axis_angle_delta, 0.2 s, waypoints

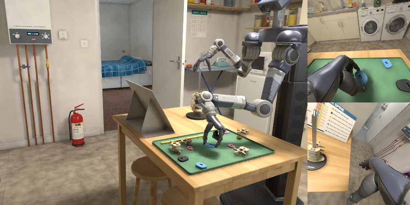R 352 -422 1038, 0 0 -100, 100 0 0, 96, tips 15 -12 123, 21 106 124, 4 106 125, -13 107 122, -28 104 102. L 494 406 799, 33 34 -88, 71 -70 0, 28, tips 15 -16 125, 15 -74 125, 6 -44 66, -10 -40 59, -21 -40 54. Base. Camera 822 1497 1275, -5 -97 -25, -100 5 1

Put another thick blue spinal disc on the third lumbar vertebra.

right position: 0.0 0.0 0.0; rotation: -0.28 -0.96 0.03 0.1
left position: -0.1 -3.4 4.3; rotation: 0.00 0.01 -1.00 10.5; gripper: 1.4; thumb: 0.1 -1.2 -0.1; index: 0.1 1.2 -0.2; middle: 0.0 0.0 -0.2; ring: 0.0 -0.1 -0.2; little: 0.0 0.0 -0.1
